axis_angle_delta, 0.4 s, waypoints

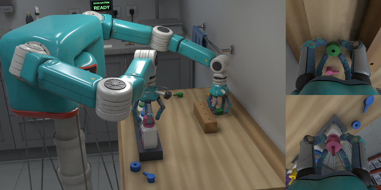R 359 -92 162, 0 0 -100, -95 -31 0, 48, tips 0 -30 123, 30 0 123, 0 31 123, -30 0 123. L 599 285 32, 0 0 -100, -42 -91 0, 46, tips 0 29 123, 31 0 123, 0 -30 123, -30 0 123. Base. Camera 609 -1228 730, -21 90 -38, 98 21 -5

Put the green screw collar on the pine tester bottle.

right position: 0.0 0.0 0.0; rotation: 0.03 -0.16 -0.99 0.1; gripper: 4.8; thumb: 0.0 0.0 0.0; index: 0.0 0.0 0.0; middle: 0.0 -0.1 0.0; ring: 0.1 0.0 0.0
left position: 0.0 0.0 -0.2; rotation: 0.64 -0.39 -0.66 0.1; gripper: 1.6; thumb: 0.0 -2.0 -0.6; index: -2.5 0.0 -0.8; middle: 0.0 2.6 -0.9; ring: 2.6 0.0 -0.9
base: 0.0 0.0 0.0
